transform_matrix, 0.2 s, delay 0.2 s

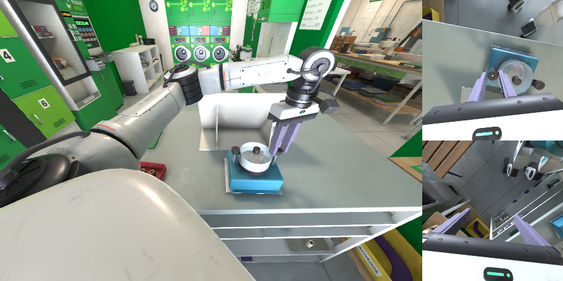R 397 -333 1138, 0 0 -100, 0 100 0, 128. L 532 172 1003, 0 0 -100, -92 39 0, 35. Base. Head 48 39. Camera 127 64 1325, 52 58 -63, 74 -67 0
right matrix: -1.000 0.002 -0.001 0.397 0.002 1.000 0.002 -0.333 0.001 0.002 -1.000 1.138; gripper: 0.128
left matrix: -0.388 -0.922 -0.003 0.532 -0.922 0.388 -0.004 0.172 0.005 0.001 -1.000 1.003; gripper: 0.035
base: 0.000 0.000 0.000
head: 0.837 0.679

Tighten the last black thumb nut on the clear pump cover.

left matrix: -0.284 -0.959 -0.002 0.520 -0.959 0.284 -0.004 0.168 0.005 0.000 -1.000 1.036; gripper: 0.060
